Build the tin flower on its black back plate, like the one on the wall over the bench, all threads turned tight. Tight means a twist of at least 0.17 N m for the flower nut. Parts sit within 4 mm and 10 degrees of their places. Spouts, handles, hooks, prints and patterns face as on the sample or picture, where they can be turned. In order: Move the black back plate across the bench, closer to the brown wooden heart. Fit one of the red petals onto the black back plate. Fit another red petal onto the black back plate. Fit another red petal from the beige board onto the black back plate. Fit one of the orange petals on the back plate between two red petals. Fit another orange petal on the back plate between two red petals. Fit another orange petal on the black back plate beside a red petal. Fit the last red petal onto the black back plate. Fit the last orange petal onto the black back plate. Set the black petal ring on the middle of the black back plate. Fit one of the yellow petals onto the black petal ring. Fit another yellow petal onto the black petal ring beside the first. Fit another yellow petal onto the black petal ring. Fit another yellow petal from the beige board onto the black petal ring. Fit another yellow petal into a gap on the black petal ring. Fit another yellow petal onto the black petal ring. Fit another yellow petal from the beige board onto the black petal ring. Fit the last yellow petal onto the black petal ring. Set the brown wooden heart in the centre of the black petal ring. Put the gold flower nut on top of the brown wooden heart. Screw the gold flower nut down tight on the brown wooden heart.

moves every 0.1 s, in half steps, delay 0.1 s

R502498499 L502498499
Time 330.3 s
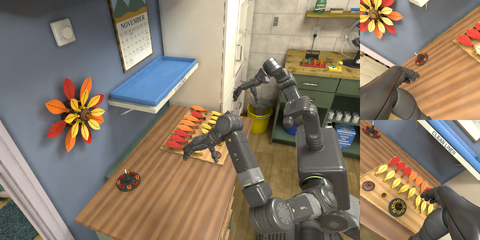C535 R578664524500600500406500535096t515488623i521606624m504606625r487607622l472604602e646658565 L511666422500600500594500465096t515512623i521394624m504394625r487393622l472396602e558662352

B503503499
B509510497
B518520495
B527530493
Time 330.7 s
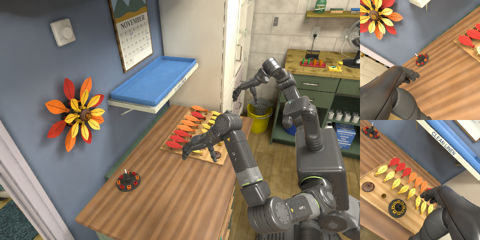C535 R576664524500600500406500535096t515488623i521606624m504606625r487607622l472604602e644658564 L509666422500600500594500465096t515512623i521394624m504394625r487393622l472396602e556662352

B535538491
B540543489
B542545488
B543546487
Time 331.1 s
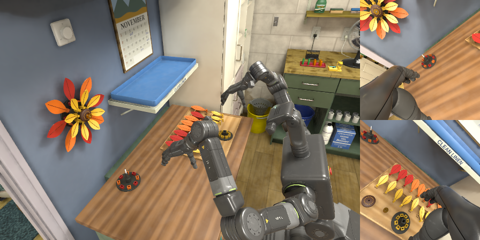C535 R557664515500600500407500538096t515488623i521606624m504606625r487607622l472604602e629658555 L487667415500600500593500462096t515512623i521394624m504394625r487393622l472396602e535662345

B540543488
B537539490
B531532492
B523525494
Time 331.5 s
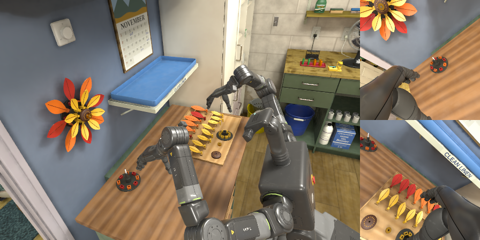C535 R538664507500600500409500541096t515488623i521606624m504606625r487607622l472604602e611658545 L464667410501600500591500459096t515512623i521394624m504394625r487393622l472396602e509662339

B514516496
hold
hold
hold
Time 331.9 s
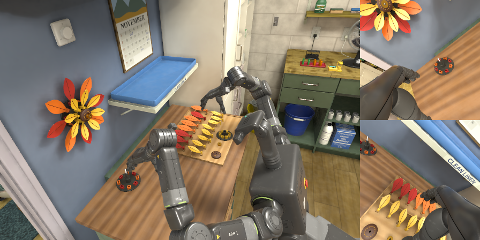C535 R532663505500600500409500542096t515488623i521606624m504606625r487607622l472604602e603658541 L457666408500600500591500458096t515512623i521394624m504394625r487393622l472396602e499661336

hold
hold
hold
hold
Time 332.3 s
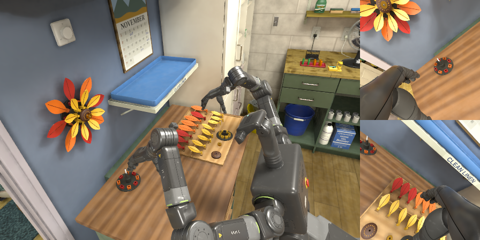C535 R532664506500600500409500542096t515488623i521606624m504606625r487607622l472604602e603658541 L457666409500600500591500458096t515512623i521394624m504394625r487393622l472396602e499662336

hold
hold
hold
hold
R503490498e488502503 L503488498e491506508
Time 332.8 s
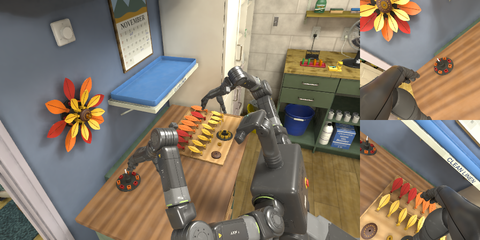C535 R533664506500600500409500542096t515488623i521606624m504606625r487607622l472604602e603658541 L458666409500600500591500458096t515512623i521394624m504394625r487393622l472396602e499662336

R509472495501500502500e474498503 L508468498501500502500e482506517
R510452494e470486501 L510450497e482496524
R508444498501500502500e473476497 L510442497501500502500e487486529
R503444498e475472493 L503444498e490482534
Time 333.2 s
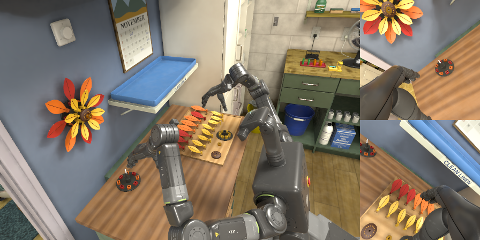C535 R534658505499600500409499542096t515488623i521606624m504606625r487607622l472604602e599657541 L458660409499600501591501458096t515512623i521394624m504394625r487393622l472396602e497662339

R498450501e479472491 L498452501e492484537
R495460503499500498500e482476492 L495464503e492490535
R493478504e491482496 L495480503499500498500e496496528
R494494501499500498500e493494500 L495494503e494506525
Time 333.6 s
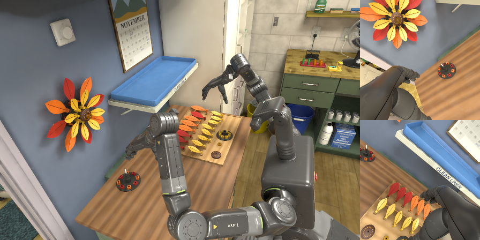C535 R534648505499600500409499542096t515488623i521606624m504606625r487607622l472604602e595651540 L458650409499600501591501458096t515512623i521394624m504394625r487393622l472396602e495658346

L498504501499500498500e495512515
Le494510510
hold
hold
